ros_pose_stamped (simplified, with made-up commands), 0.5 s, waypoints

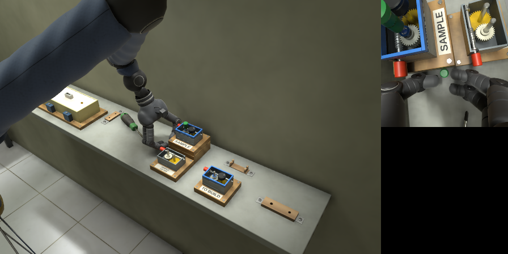R 660 -403 19, 11 -36 -93, -96 21 -19, 18, tips 0 -21 159, 15 20 160, -15 20 160. Base. Camera 0 -1021 758, 63 49 -60, 59 -81 -4
pose: {position: {x: 0.6603, y: -0.4032, z: 0.0191}, orientation: {x: 0.604, y: -0.774, z: 0.178, w: 0.070}}
gripper: {position: 0.0184}
thumb: {thumb_x: 0.0000, thumb_y: -0.0211, thumb_z: 0.1588}
index: {index_x: 0.0152, index_y: 0.0196, index_z: 0.1603}
middle: {middle_x: -0.0152, middle_y: 0.0199, middle_z: 0.1600}
base: {forward: 0.0000, left: 0.0000, turn_left: 0.000}

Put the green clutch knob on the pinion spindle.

pose: {position: {x: 0.6610, y: -0.4060, z: 0.0156}, orientation: {x: 0.601, y: -0.776, z: 0.178, w: 0.074}}
gripper: {position: 0.0185}
thumb: {thumb_x: 0.0000, thumb_y: -0.0213, thumb_z: 0.1590}
index: {index_x: 0.0152, index_y: 0.0195, index_z: 0.1604}
middle: {middle_x: -0.0152, middle_y: 0.0202, middle_z: 0.1607}
